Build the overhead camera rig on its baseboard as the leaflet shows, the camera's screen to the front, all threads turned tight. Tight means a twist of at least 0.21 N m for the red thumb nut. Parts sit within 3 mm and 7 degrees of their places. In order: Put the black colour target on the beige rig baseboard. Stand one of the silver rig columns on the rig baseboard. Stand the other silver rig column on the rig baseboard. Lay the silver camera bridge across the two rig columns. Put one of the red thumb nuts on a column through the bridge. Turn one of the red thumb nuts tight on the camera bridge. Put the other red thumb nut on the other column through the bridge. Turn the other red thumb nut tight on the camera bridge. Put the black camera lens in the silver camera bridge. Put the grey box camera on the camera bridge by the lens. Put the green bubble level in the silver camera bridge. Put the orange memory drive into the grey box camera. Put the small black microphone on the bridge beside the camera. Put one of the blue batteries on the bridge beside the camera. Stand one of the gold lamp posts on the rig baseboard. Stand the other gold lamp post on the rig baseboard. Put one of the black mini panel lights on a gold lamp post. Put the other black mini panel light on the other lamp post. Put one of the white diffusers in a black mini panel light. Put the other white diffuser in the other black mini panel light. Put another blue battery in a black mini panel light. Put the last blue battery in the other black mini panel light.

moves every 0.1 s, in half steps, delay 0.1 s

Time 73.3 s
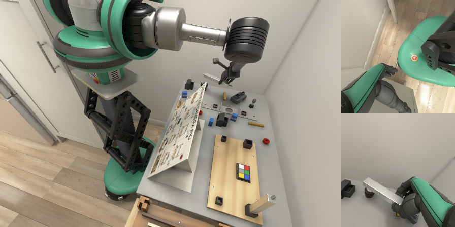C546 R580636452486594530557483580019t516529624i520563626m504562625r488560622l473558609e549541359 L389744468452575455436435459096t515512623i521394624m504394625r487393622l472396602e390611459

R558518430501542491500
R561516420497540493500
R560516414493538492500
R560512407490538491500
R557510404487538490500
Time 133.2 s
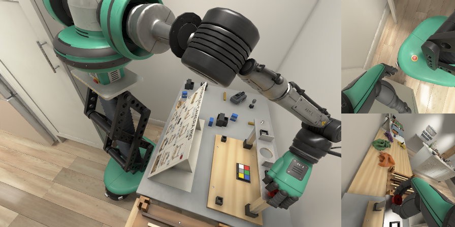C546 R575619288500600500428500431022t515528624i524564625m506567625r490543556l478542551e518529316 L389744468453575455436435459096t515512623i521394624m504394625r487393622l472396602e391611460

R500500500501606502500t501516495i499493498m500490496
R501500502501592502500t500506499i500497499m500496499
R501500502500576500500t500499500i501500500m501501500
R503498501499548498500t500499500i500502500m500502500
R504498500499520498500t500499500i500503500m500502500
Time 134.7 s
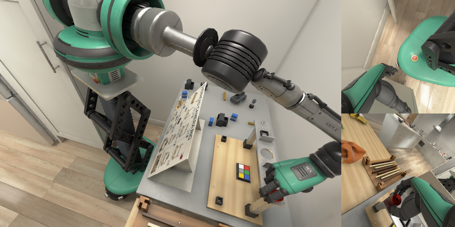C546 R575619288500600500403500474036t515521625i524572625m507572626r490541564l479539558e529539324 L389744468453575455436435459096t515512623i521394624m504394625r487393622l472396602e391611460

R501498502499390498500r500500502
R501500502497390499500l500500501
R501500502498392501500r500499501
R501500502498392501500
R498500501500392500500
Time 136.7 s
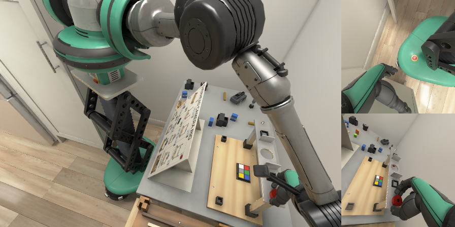C546 R575618288500600499559500581031t515524625i524570626m507570626r490540566l479539560e517521317 L389744468453575455436435459096t515512623i521394624m504394625r487393622l472396602e391611460

R503500501501472502500t500501499i499498499m500499499
R502500499500508500500t500514496i499493498m499493497r500500498l500500499
R502500499500542500500t501528490i499487496m499487494r500500497l501500497
R502500499500570500500t503538484i498482494m499481492
R500498500502592499500t504536484m499480491r500500497
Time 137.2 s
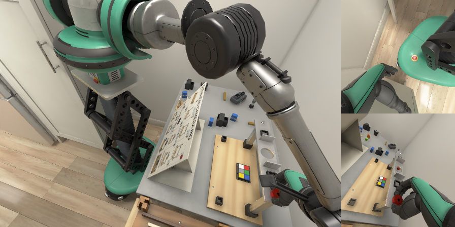C546 R575619288499600500558501581022t515529624i524564625m506567625r490540564l479539558e519526317 L389744468453575455436435459096t515512623i521394624m504394625r487393622l472396602e391611460

R500498500501604497500i497484494r500500497l501500497
R502498499499610498500t504533486m499480492
R502498499500610500500t504530488i498486496m500482493r500500497
R502498499500610500500t504527490i499487496m500483494r500500497l500500498
R499498498500608500500t503525491i499489496m500485494l500500498
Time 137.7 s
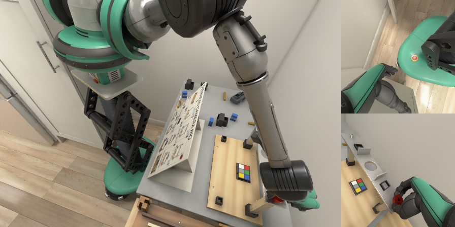C546 R576619288500600501600500492021t515529624i524563625m506567625r491540560l479539554e505507316 L389744468453575455436435459096t515512623i521394624m504394625r487393622l472396602e391611460

R497500499500608500500t503522493i499491497m500487495r500501497e421528458
R497500499500610500500t502519494i498492498m500489496l500501498
R501498497499610498500t502517495i499493498e493542481
R501500497500610500500i499494498r499501499 Le506498504
R504500499498608501500t502517495m500490496l500501499
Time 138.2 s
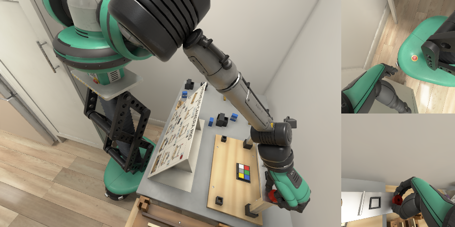C546 R575619288501600501550501414022t515528624i524563625m506567625r490541557l479540552e497515310 L389744468452575455436435459096t515512623i521394624m504394625r487393622l472396602e390611459

R503500501499608503500r499501499
R502500499501610502500t502518494i499493498m500489496r500502499
R502500499500610500500t503520494l500501500
R502500499500610500500t503521493i498492497m500488495
R500500500500608500500t503522493i498491497m500487495
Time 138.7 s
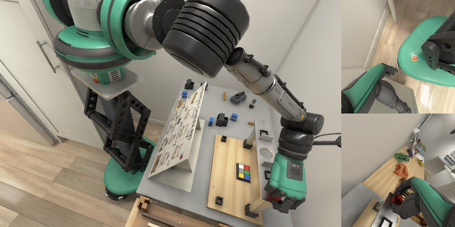C546 R575619288501600500458500409022t515528624i524563625m506567625r490543556l478542551e513525314 L389744468453575455436435459096t515512623i521394624m504394625r487393622l472396602e391611460

R501500502501608502500
R501500502501608502500t503523492m499487495
R499502503502610499500
R498502501500598500500t501512497i499495499m499493498
R501500502500580500500t499500500i500500501m501500500
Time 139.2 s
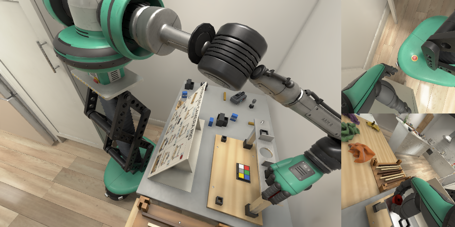C546 R575619288500600500402500482022t516528624i523563625m506567625r490543556l478542551e529538324 L389744468453575455436435459096t515512623i521394624m504394625r487393622l472396602e391611460

R503500501500558500500t500499500i500501500m501501500
R503500501501530497500t500498500i500502500m501502500
R503500501499510498500t501498500m500502500
Rt500498500i500503500m500502500
Rt500496500i500504500m500503500
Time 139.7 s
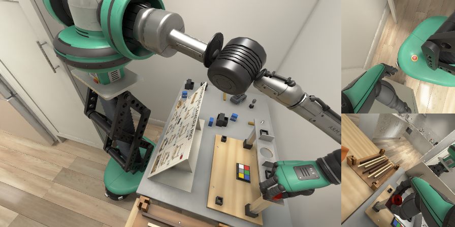C546 R575619288500600499400500509028t516525624i524566625m507570626r490543556l478542551e534544330 L389744468453575455436435459096t515512623i521394624m504394625r487393622l472396602e391611460

Rt500497500
Ri500501500
Rt500499500r500499501l500499501
R497500499501482502500i500501500m499500500r500497503
R497500499501458502500r500498506l501498505
R500500500500432500500i500502500l500499503
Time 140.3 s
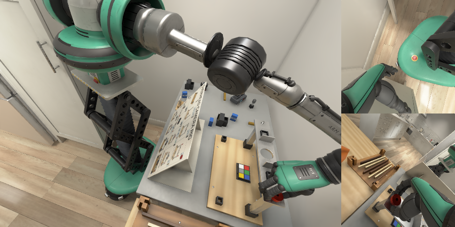C546 R575619288499600500400499501034t515522624i524570625m507572626r490541558l478541552e532541327 L389744468453575455436435459096t515512623i521394624m504394625r487393622l472396602e391611460

R502498499499410498500r500500504
R502496499499396498500l500500502
R503496501500390500500r500500502
R501498502498390501500r500500502
R501500502498392501500r500500502l500500502
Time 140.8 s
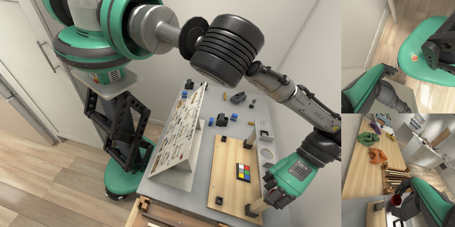C546 R575619288500600500433500426035t515522624i524571625m506572626r490540563l478540556e518527316 L389744468453575455436435459096t515512623i521394624m504394625r487393622l472396602e391611460

R498500501500392500500r500500502e433452473
R498500501500392500500r500500502
R498500501500392500500l501500501
R498500501500392500500l501500501
R497500499500392500500
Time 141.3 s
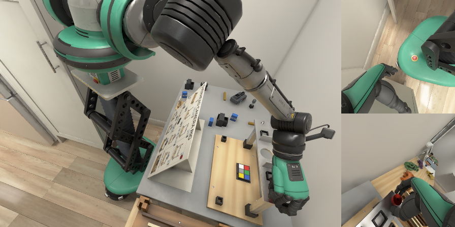C546 R576619288500600500514500401035t515522624i524571625m506572626r490540566l478540558e505518311 L389744468453575455436435459096t515512623i521394624m504394625r487393622l472396602e390611459

R497500499499392498500l500499501
R497500499499392498500
R497502499500392500500
R500500496500392500500
R503500497500392500500
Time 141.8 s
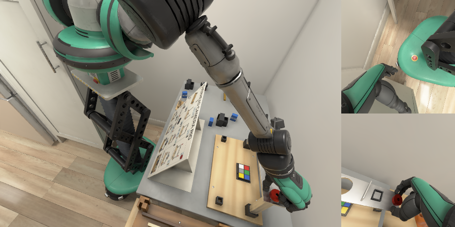C546 R575619289499600500589500455035t515522624i524571625m506572626r490540566l479539559e497509312 L389744468453575455436435459096t515512623i521394624m504394625r487393622l472396602e390611459

R501500497500392500500
R499500496500392500500
R496500495500392500500
R499500496501392502500
R501502497501400502500t500504500i500496500m500494499
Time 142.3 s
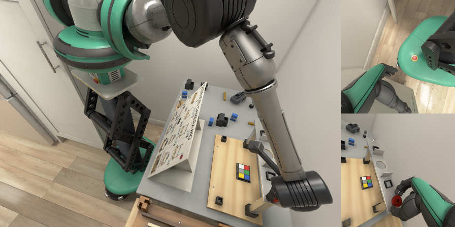C546 R575618289500600499588500548035t515522624i524571625m506572626r490540566l478539559e511514316 L389744468453575455436435459096t515512623i521394624m504394625r487393622l472396602e390611459

R504502499501416502500
R504500500500442500500t500504500i500496500m500494500
R503498503500472500500t499499500i500496500m500500501
R501498502500506500500i500496500m500501500
R499500498500540500500t500507499i500498500m500497499
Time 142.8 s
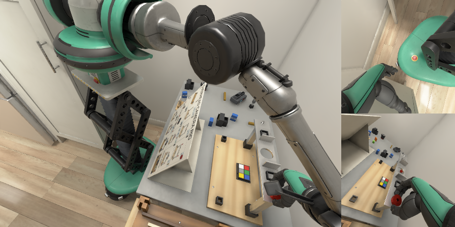C546 R575619288500600500542500591028t516524624i524567625m506567626r490540566l478539559e521529318 L390744468452575455436435459096t515512623i521394624m504394625r487393622l472396602e390611459

R499500498500572500500t501518496i499495498m499491497r500500497l501501498
R500498500502594499500t503524493i498492497m499488496
R501498502502606499500t504525492i498488496m499488495r500500497l501501497
R503498501499610498500t504527490i498486495m500487494r500500497
R503496501499610498500t504530489i498484495m500485494r500500497l500500498
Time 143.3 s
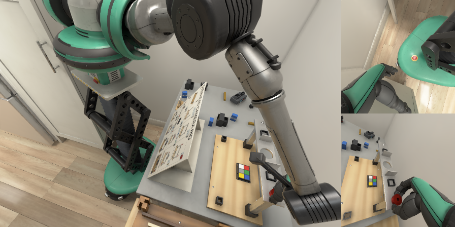C546 R575619288500600501592500540023t514527624i523565625m506565625r490540563l479540557e510512316 L389744468453575455436435459096t515512623i521394624m504394625r487393622l472396602e390611459

R502496499499610498500t505532487i498483494m500484493r500500497l500500498
R502496499502610499500t505533486r500500497l500500498
R497498499502608499500t505531488i498484495l500501498e416532456
R496498501502608499500t504526490i497486495m499487494r500501497l500501498
R498498501500608500500t504524492i497488496m499488495l500501498
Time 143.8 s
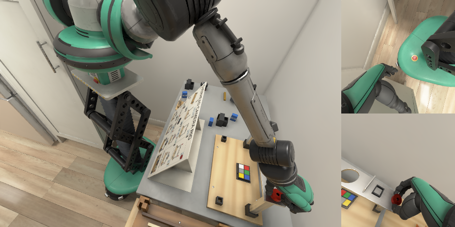C546 R575619288500600501590500457022t514528624i524565625m506565625r490540560l479540554e497510312 L390744468453575455436435459096t515512623i521394624m504394625r487393622l472396602e390611459

R502498499500610500500t504522493m499489496l500501498
R504498500500610500500t503520494i499489497m500490496r499501498
R503498503500610500500t503519494l500501499
R501498502501610502500i499490497m500491496
R500498500501612502500r500502499
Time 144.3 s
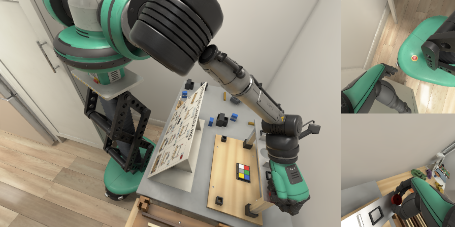C546 R575619288501600500508500400023t515527624i524565625m506565625r490542556l478542551e505522310 L390744468452575455436435459096t515512623i521394624m504394625r487393622l472396602e390611459

R500498500501612502500t503520493
R501498502500610500500t503522493i498489496m500490496
R499500503500610500500t503523492i498488496m500489496
R499500503501610502500t503525491i498487496m500488495
R499500503503610501500t503526491
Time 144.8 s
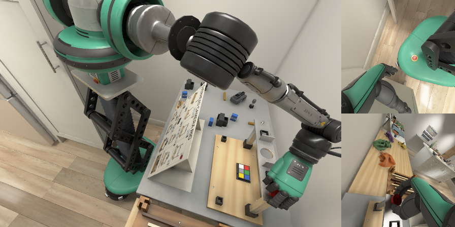C546 R575619288501600500428500430023t515527624i524565625m506565625r490543556l478542551e519531316 L389744468453575455436435459096t515512623i521394624m504394625r487393622l472396602e390611459

R499500503502600499500t502515496i499493498m500493498
R501498502500580500500t500501500i500499500m500499500
R500498500500560500500t500499500i500501500m500501500
R503498501499534498500t500499500i500502500m500502500
R503498501499514498500t500499500i500502500m500502500
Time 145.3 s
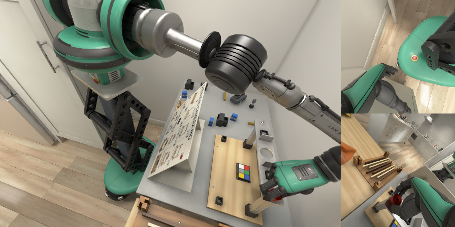C546 R575619288500600500400500503026t514525624i524566625m506566625r490543556l478542551e533543328 L389744468453575455436435459096t515512623i521394624m504394625r487393622l472396602e390611459

Rt500498500i500503500m500503500
Rt500497500i500503500m500503500
hold
Rm500502500r500499502l500499501
R500500500500496500500r500498504l500498503
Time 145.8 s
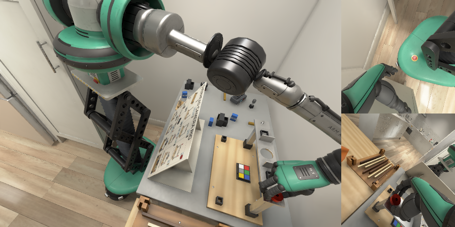C546 R575619288500600500400500509033t514523624i524570625m507570625r490543556l478542551e534544330 L389744468453575455436435459096t515512623i521394624m504394625r487393622l472396602e390611459

R497502499501478502500i499501500r500496505l501498506
R497500499501454502500m500501500r500498506l500499503
R499498498500428500500t501500500r500500504l500500502e455450451
R502498499499406498500r500501503l500500502 Le505498507
R503498501499394498500r500500502
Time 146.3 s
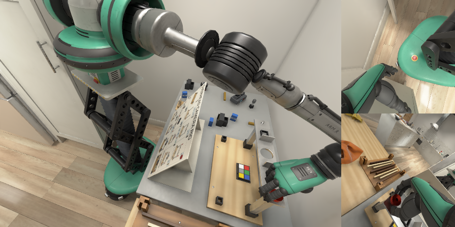C546 R575619288500600500402500479035t514522624i523571625m507572625r490540563l478540556e529539324 L389744468452575455436435459096t515512623i521394624m504394625r487393622l472396602e391611460

R503498503499390498500r500500502
R501498502498390501500r500500502l500500501
R498498501498392501500
R498500501498392501500l501500501
R500500500500392500500
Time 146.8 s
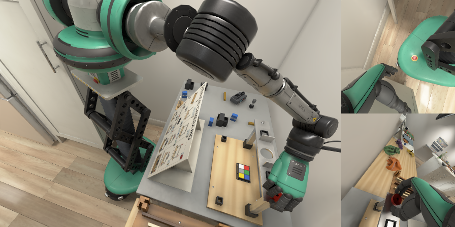C546 R575619288500600500470500405035t515522624i523571625m507572625r490540566l478540558e510522313 L389744468453575455436435459096t515512623i521394624m504394625r487393622l472396602e391611460

R498500501500392500500
R498500501500392500500l500499501e434466485
R497500499500392500500
R497502499500392500500
R497500497500392500500
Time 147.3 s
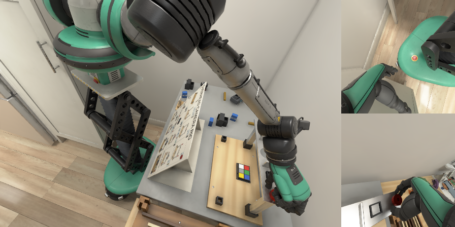C546 R576619289499600500554500416035t515522624i523571625m507572625r490541566l479539559e498514310 L389744468453575455436435459096t515512623i521394624m504394625r487393622l472396602e390611459

R499500498500392500500
R500500496499392498500
R501500497499392498500
R499500498502392499500
R499502496503394501500
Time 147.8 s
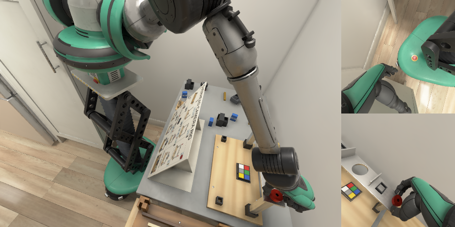C546 R575619289500600499600500496035t515522624i523571625m507572625r490541566l478539560e505507316 L389744468453575455436435459096t515512623i521394624m504394625r487393622l472396602e390611459

R498502494501394502500
R499502496500392500500m500499500
R500500500500402500500t500504500i500496500m500495500
R503500501501418502500
R504500500501448502500t500504500m500495500
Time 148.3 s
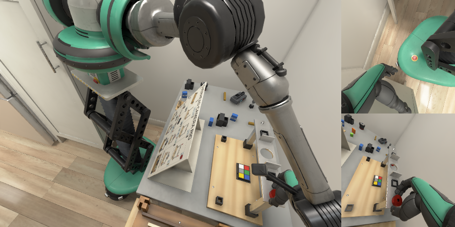C546 R575619288500600500562500578033t515523624i523571625m507571625r490541566l478539560e517523317 L389744468453575455436435459096t515512623i521394624m504394625r487393622l472396602e390611459

R503500501500478500500t500504500i500496500m499500500
R500500500500516500500t500499500i500496500m500501500
R500500500500548500500
R500498500500576500500t501510497i500497499m500494498r500500499l500500499
R502498499500596500500t503527491i499491497m499486495r500500497l501500498
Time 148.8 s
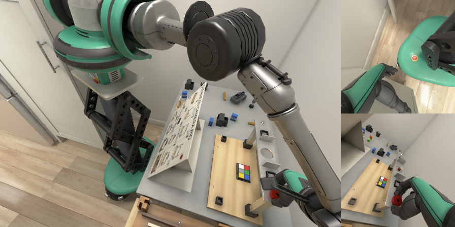C546 R575619288500600500555500583028t515524624i523565625m506568625r490541566l478539560e519526317 L389744468453575455436435459096t515512623i521394624m504394625r487393622l472396602e390611459

R502498499499606498500t505540483i498484494m499481492l501500497
R502496499499610498500t505539483i497483494m499481492r500500497e445434496
R501496502499610498500i497482494r500500497l501501497 Le506498504
R502496499501610497500t504534485i497484494m500480491r500500497
R499498498502608499500t504531487i498485495m500481492r500500497l500500498
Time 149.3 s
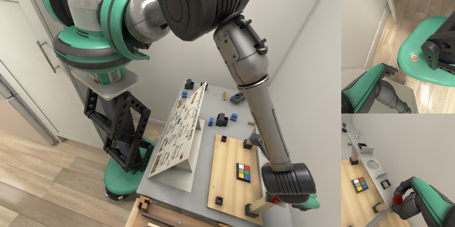C546 R575619288500600500600500508021t515530623i523564625m505567625r490540562l479539556e507509316 L389744468452575455436435459096t515512623i521394624m504394625r487393622l472396602e390611459

R497498499500606500500t503528489i499488495m500484493r500500497l500500498e420538456
R496498500501606502500t502524492i499490497m499486495l500500498
R499498498500608500500t502521493i499491497m500487495r500501497l500501498
R504498499500608500500t502520493i498492497l500501498
R504500500500608500500t502519494i498493498
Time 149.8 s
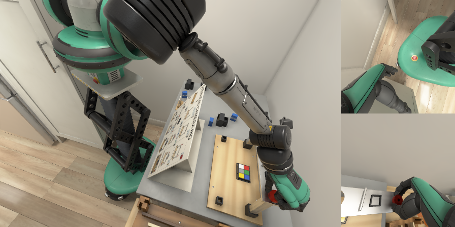C546 R575619288500600501557501418022t515529624i524563625m506567625r490541558l479540552e496517309 L389744468453576455436435458096t515512623i521394624m504394625r487393622l472396602e391611460

R503500501500610500500m499488496r499501499l500501499
R500498500500610500500i499493498
R500500500500610500500r499501499
R502500499501610502500t502520494i499492497m500487495r500502499
R501500502501610502500
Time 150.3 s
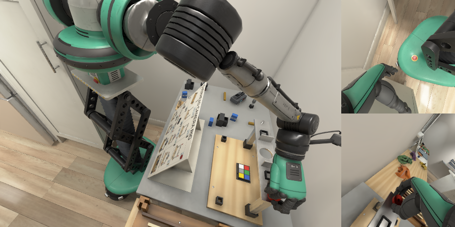C546 R575619288501600500474500403022t515528624i523564625m506567625r490542556l478541551e509524312 L389744468452575455436435459096t515512623i521394624m504394625r487393622l472396602e391611460

R501500504501608502500t502521493i499491497
R499500503500608500500t502522493m499487495
R498500501500608500500
R498500501502596499500t501511497i499496499m500494498
R501500502502574499500t500499500i499500500m501500500
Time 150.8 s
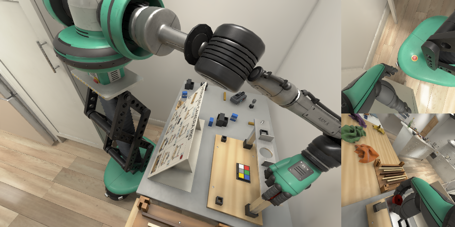C546 R575619288500600500406500467022t515528624i524563624m506566625r490543556l478541551e526536321 L389744468453575455436435459096t515512623i521394624m504394625r487393622l472396602e391611460

R503498501500554500500i500501500m501501500
R503498503500530500500t500498500i500502500m500502500
R503498503499512498500t500499500i500503500m500502500
Rt500497500i500503500m500503500
Rt500497500i500504500m500503500
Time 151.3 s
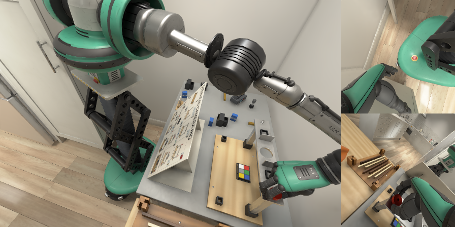C546 R575619288500600500400500509027t515526624i524566625m507569625r490543556l478541551e535545331 L389744468452575455436435459096t515512623i521394624m504394625r487393622l472396602e391611460

R499500498
Ri500501500
R499500498500494500500t500499500r500499501l500499501
R497502499501474502500i500501500r500499502l501498503
R497500499501450502500r500498506l501498505
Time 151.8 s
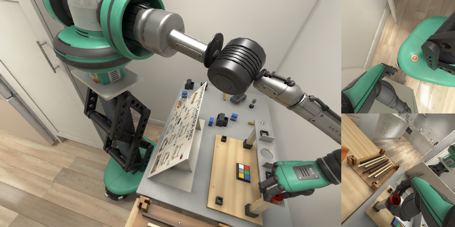C546 R575619288500600500400500508033t515523624i524570625m507572625r490543556l478541551e534544330 L389744468453575455436435459096t515512623i521394624m504394625r487393622l472396602e391611460

R500498500500426500500r500499504
R502496499499406498500l500500503
R503498501499394498500r500500502l500500503e441442455
R501498502497390499500i500501501
R501498502498390501500r500500502
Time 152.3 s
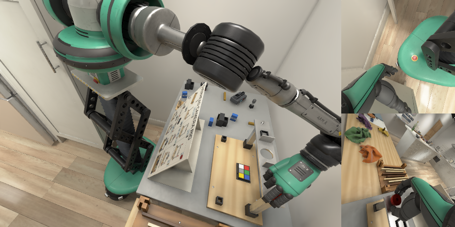C546 R575619288500600500424500436034t515522624i524571625m507572625r490541562l478539557e519530317 L389744468453575455436435459096t515512623i521394624m504394625r487393622l472396602e390611459

R499498503500392500500r500500502l500500502
R498500501500392500500r500500502
R497500499500392500500r500500502e434456479
R497500499498392501500
R498502501500392500500r500499501
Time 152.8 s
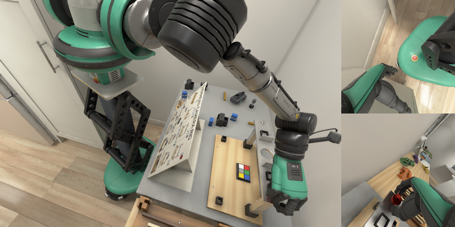C546 R575619288500600500500500400035t515522624i524572626m507572625r490541564l478539560e507519312 L389744468453575455436435459096t515512623i521394624m504394625r487393622l472396602e390611459

R497502499500392500500r500499501
R497500497500392500500
R497500497500392500500
R499500498499392498500
R503500497499392498500
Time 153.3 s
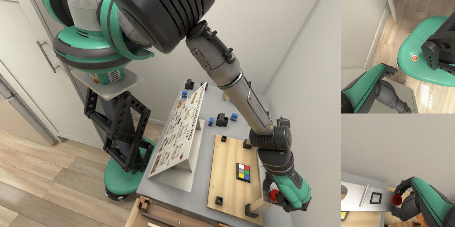C546 R575619289499600500583501444035t515522624i524572626m507572625r490540566l478539560e496511311 L389744468453575455436435459096t515512623i521394624m504394625r487393622l472396602e390611459

R503500497500392500500
R500502496501392502500
R499502496503394501500
R499502496503392501500
R501502497500394500500i500497500m500498500
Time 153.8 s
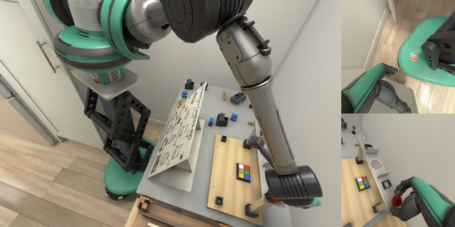C546 R575619288500600500590500544035t515522624i524572626m507572625r490540566l478539560e513516316 L389744468453575455436435459096t515512623i521394624m504394625r487393622l472396602e390611459

R502500499500404500500t500506501i500491500m500492500
R503500501500420500500t500511501i500488500m500488500
R503500501501450502500t500511500i500493499m500494499
Rt500505499i499497499
R502502499500520500500t501521493i498491497m499492496r500500498l501500498
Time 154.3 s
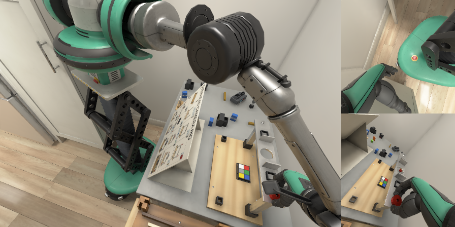C546 R575619288500600500543500590026t516525626i525564626m507566626r490540566l478539560e521530318 L389744468453575455436435459096t515512623i521394624m504394625r487393622l472396602e390611459

R502502499499554498500t503533486i497483494m499485493r500500497
R502500499500584500500t504540482i497480492m499481491l501501497
R502500499500604500500t505537483r500500497
R501498497500614500500t505537484i497482493m498479491r500500497l501500497
R499498498499616498500t506538482i496481493m498478490l500500498
